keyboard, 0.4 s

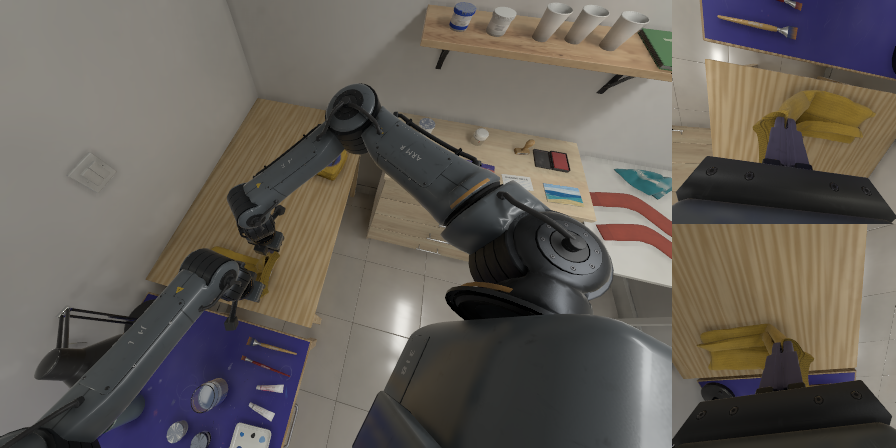R -219 712 246, -11 99 3, 96 12 -25, 3. L -257 711 103, -11 99 3, -96 -12 26, 3. Base. Head -56 65. Camera 912, 0 90 43, 100 0 0

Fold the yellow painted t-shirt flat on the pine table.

R> x1 L> x1
